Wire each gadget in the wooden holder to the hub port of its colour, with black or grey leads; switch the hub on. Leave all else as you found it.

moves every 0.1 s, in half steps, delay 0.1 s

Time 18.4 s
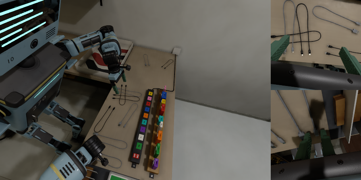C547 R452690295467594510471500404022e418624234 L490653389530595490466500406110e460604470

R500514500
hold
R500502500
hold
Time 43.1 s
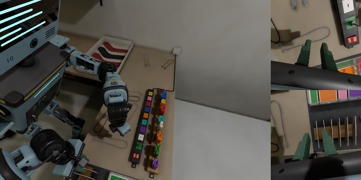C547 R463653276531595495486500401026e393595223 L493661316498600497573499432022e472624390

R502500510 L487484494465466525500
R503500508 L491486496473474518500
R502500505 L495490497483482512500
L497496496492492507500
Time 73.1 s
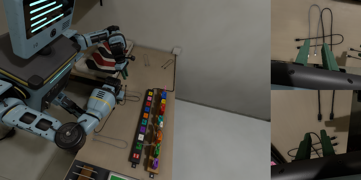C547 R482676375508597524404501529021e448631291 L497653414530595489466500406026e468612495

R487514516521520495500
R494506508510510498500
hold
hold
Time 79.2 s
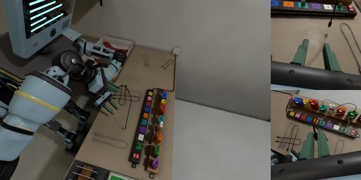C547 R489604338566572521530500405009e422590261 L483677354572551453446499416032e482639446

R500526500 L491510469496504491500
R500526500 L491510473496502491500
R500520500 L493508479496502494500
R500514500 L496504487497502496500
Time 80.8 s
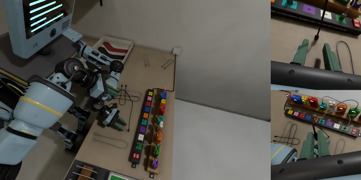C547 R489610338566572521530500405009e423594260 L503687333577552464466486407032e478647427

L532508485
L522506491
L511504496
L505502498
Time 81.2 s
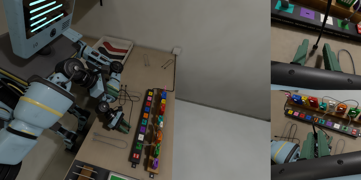C547 R489610338566572521530500405009e423594260 L508688331577552463466485407032e477647426

hold
hold
L498498499500498500468
hold
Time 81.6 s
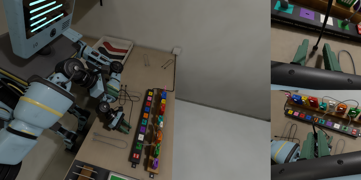C547 R489610338566572521530500405009e423594260 L508688331577552464466485407027e477647426

L500500500
hold
hold
hold
R503508495501502498500 L502488501
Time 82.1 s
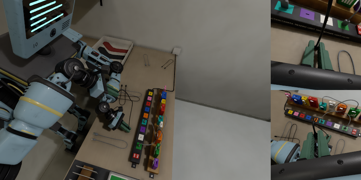C547 R489610338566572521530500405009e422594259 L508688331577552464467485407009e477647426

R504518487500504496500 L506472501
R506532474500510491500 L513450500503498499500
R508544466501514489500 L521434499504498500500
R511554456500516487500e477532475 L526430497504498500500
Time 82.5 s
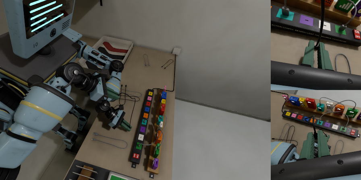C547 R490615334571568517525499403009e420598256 L510680331578552465467487406009e479642426

R513560448499518484500e473538473 L534434499507496499500
R514566442501522480500e471546472 L540448500507494499500
R517574435502524479500 L545454500507494499500e507462490
R516578432500526478500 L547460501507496499500
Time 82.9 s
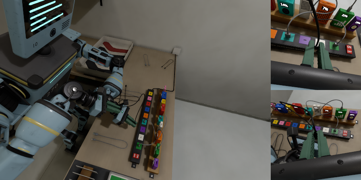C547 R493629322581559506510497401009e414608250 L518668331579554470470491405009e481633424

R515576434500526478500 L546456498507496499500
R515580434501524480500 L538466501509494500500
R514578436501522480500 L531468500507496499500
R514578442499522479500 L522474500504496500500
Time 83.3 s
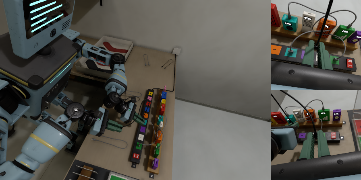C547 R497646308589546491491498400009e408622247 L527659331580555476474497404009e481627421

R511574447500520482500 L517476502504496500500
R509556460500516487500 L511484501
R506534474499510493500 L506490501503498499500
R503516490499504497500
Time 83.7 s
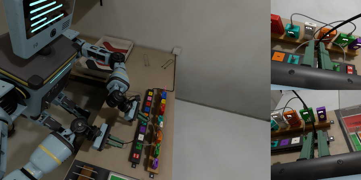C547 R499660297591535479477500403009e405631247 L531655331580556480476500403009e481624419

L500498500
R500500500
hold
hold
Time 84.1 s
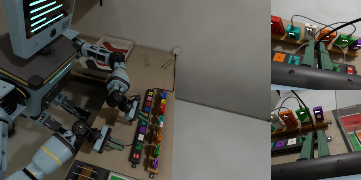C547 R500662296591534478476500403009e405631247 L531654331581556480476500403009e481624419

hold
hold
hold
hold
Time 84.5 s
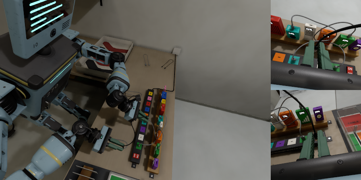C547 R500662296591534478476500403009e405631247 L531654331581556480476500403009e481624419

hold
hold
hold
hold
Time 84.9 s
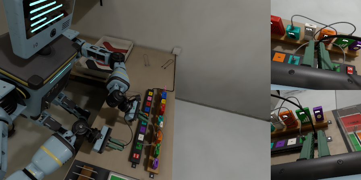C547 R500662296591534478476500403009e405631247 L531654331581556480476500403009e481624419

hold
hold
hold
hold
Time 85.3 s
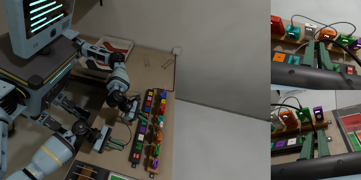C547 R500662296591534478476500403009e405631247 L531654331581556480476500403009e481624419

hold
L513502500497502505500
L530504499496502513500
L549508500490504524500
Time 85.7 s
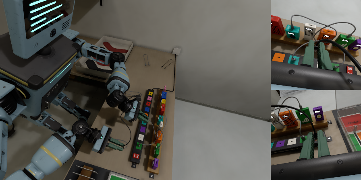C547 R500662296591534478476500403009e405631247 L533654331579558479476498403009e481624419

L563508500487504531500
L569510501486504533500
L564510498487506529500
L550510498490504520500
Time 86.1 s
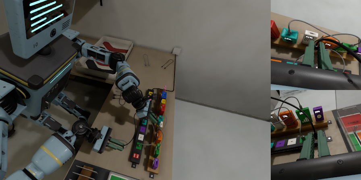C547 R500662297591535478476500403009e405631247 L546656331563572471475484405009e480624417

L535510497495502511500
L521508497
L513506496
L508506497
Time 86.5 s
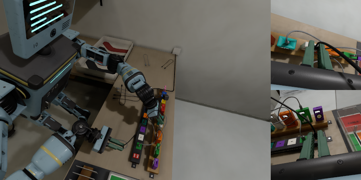C547 R500662296591534478476500403009e405631247 L553658331557575467475478406009e479624412

L508508497
L507508499
L505508498
L508508497501500503500
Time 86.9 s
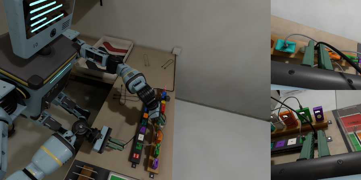C547 R500662297591534478476500403009e405631247 L555659330558575467475478406009e478624410

L511508496503500508500
L513508497502500510500
L511508496503500508500
L508508497502500505500
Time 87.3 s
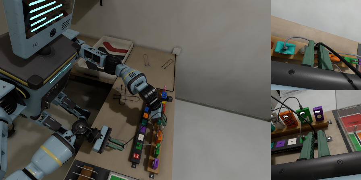C547 R500662297591534478476500403009e405631247 L557659330554578468475478406009e474620401

L504506500
L503504504498498499500
L496504507496498494500
L493506510496498491500
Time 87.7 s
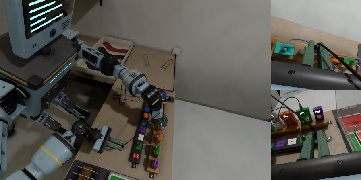C547 R500662296591534478476500403009e405631247 L558660330555578468476478405009e475622404

L489506513496498491500
L490506515496498491500e522514554
L494506517494500495500
L498506517492500498500
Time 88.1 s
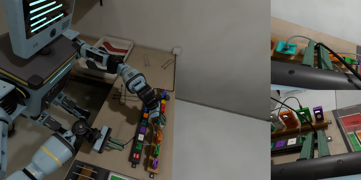C547 R499662296591534478476500403009e405631247 L556659332561571466475476406009e480625416

L504506515495500502500
L504506513496500503500
L504506513502500501500
L504508511517498497500
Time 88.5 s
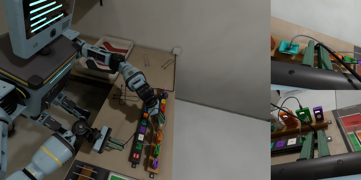C547 R500662296591534478476500403009e405631247 L556659334561569461474471408009e481626420

L502508505527498496500
L500512500530498495500
L498514495527500496500
L498518490521500497500
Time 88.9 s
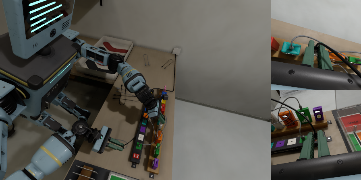C547 R499662296591534478476500403009e405631247 L555659333564572474474488404009e478623411

L496522489515500501500
L497526492513500506500
L499530497510500512500
L499534502508498515500
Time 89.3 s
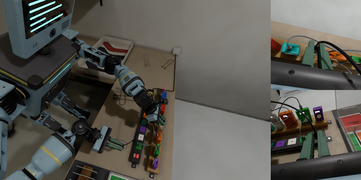C547 R499661297591534478476500403009e405631247 L555660331564574481474498403009e474621402

L496536503505498516500
L496536503
L498534504503500504500
L498534504499500493500
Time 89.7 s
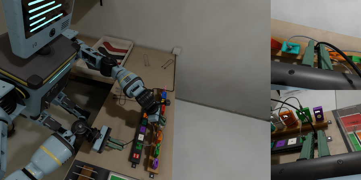C547 R499661297591534478476500403009e405631247 L555660330562577483474499403009e472620399

L498534504495500484500
L498532504494500481500
L499528502496500482500
L499524502498500490500
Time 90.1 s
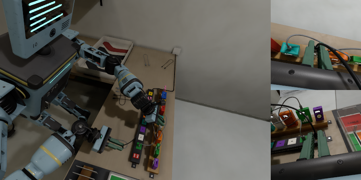C547 R499662297591534478476500403009e405631247 L555661331572566479474498403009e477625409

hold
hold
L504520502504498518500
L502516501506498528500
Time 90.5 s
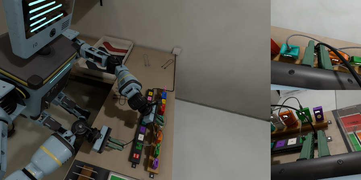C547 R499661297591534478476500403009e405631247 L554661331574564479474499404009e477624409

L501512503495500524500
L500506504481502515500
L498506504474500512500e517510542
L497504501471500512500
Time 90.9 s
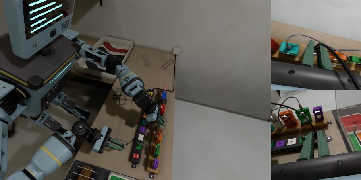C547 R500662297591534478476500403009e405631247 L555661331565571474474488404009e479624412

L495504493477502511500
L495504484486502506500
L491504478491500504500
L489502477
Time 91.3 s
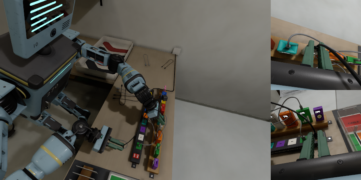C547 R500661297591534478476500403009e405631247 L555661331563570466475477406010e479625414

L492498480492502503500
L493494483
L492490485
L488484485495502502500
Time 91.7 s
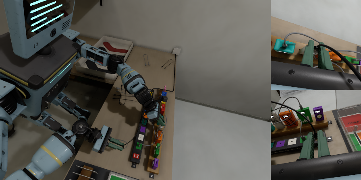C547 R500662297591535478476500403009e405631247 L555661330562571466475477406011e479625413

L472482488501502498500
L455484495509500496500
L437488500519498494500
L424490500524500492500e504478502
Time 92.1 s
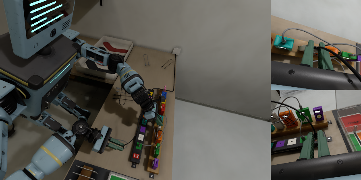C547 R500662296591535478476500403009e405631247 L549658330565571472475484404011e480623414

L428492497519502494500e503482499
L460496504516498495500
L481502502
hold
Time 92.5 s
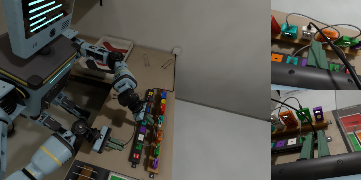C547 R499661296591534478476500403009e405631247 L537657330568571482475499403000e480620414

hold
hold
L500500500
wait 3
L505502503496500489528
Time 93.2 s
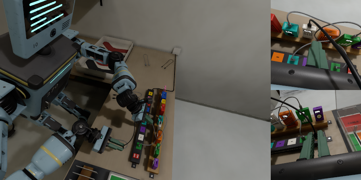C547 R500662296591534478476500403009e405631247 L537657330568571482475499403000e480620414

L513504506494500477500
L523506512490500462500
L529506514488500452500
L528506512488500452500
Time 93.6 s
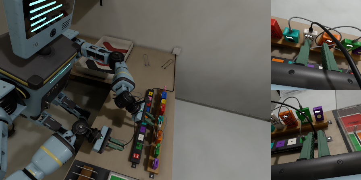C547 R500662296591534478476500403009e405631247 L540658332582554479475499403028e481624419

L527506509489500459500
L528504503493500474500
L529504496497500487500
L528502494
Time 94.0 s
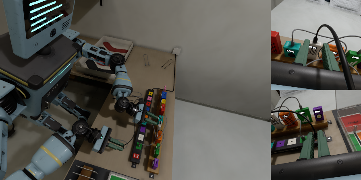C547 R500662296591535478476500403009e405631247 L547659333592530476475499403028e481629420

L524502492
L519502494
L512502499
L504500500
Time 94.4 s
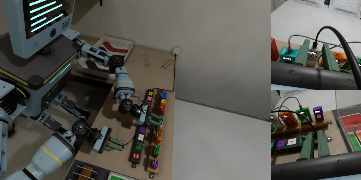C547 R500662296591534478476500403009e405631247 L551660332593529476475500403028e480629417

L500500500500500500472
hold
hold
hold
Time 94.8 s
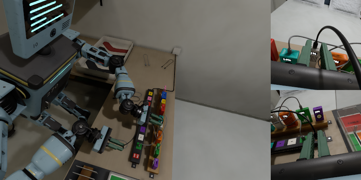C547 R500662296591534478476500403009e405631247 L552660332593529476475500403006e480629417

hold
hold
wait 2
L500500500500500500528
hold
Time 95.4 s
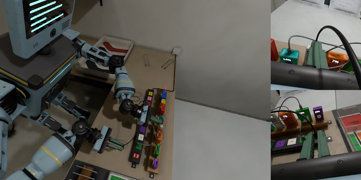C547 R500662296591534478476500403009e405631247 L552660332593529476475500403002e480629417

hold
hold
hold
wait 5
L505500498501500503500
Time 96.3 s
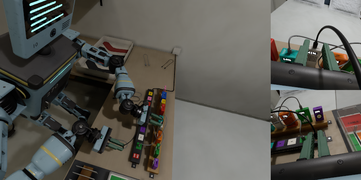C547 R500662296591534478476500403009e405631247 L552660332593529476475500403028e480629417

L508500497500500504500
L511500496501500507500
L513500497502500510500
L510498498
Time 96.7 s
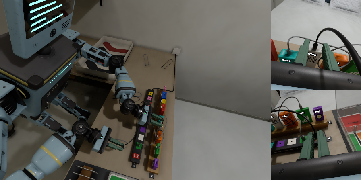C547 R500662296591534478476500403009e405631247 L553660331591534477475499403028e479628416

L507500499501500503500
L504502500501500503500
L502500501
hold
